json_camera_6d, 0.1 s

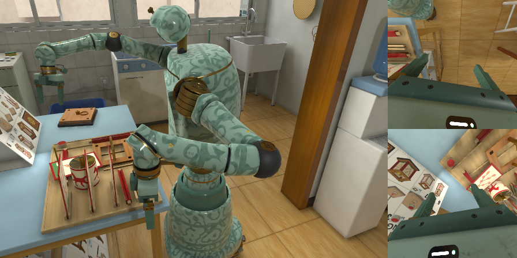R -635 -123 1179, -5 96 27, 99 9 -13, 86. L -120 216 728, -3 87 49, 15 49 -86, 110. Base. Camera 717, 2 -88 -48
{"right": {"position": [-0.635, -0.123, 1.179], "rotation": [0.145, -0.257, 0.956, 0.988, 0.086, -0.127], "gripper": 0.086}, "left": {"position": [-0.120, 0.216, 0.728], "rotation": [0.989, -0.050, 0.141, 0.148, 0.487, -0.861], "gripper": 0.110}, "base": [0.000, 0.000, 0.000]}

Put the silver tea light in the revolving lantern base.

{"right": {"position": [-0.637, -0.076, 1.206], "rotation": [0.143, -0.251, 0.957, 0.988, 0.086, -0.125], "gripper": 0.061}, "left": {"position": [-0.120, 0.216, 0.728], "rotation": [0.989, -0.051, 0.141, 0.148, 0.487, -0.861], "gripper": 0.110}, "base": [0.000, 0.000, 0.000]}
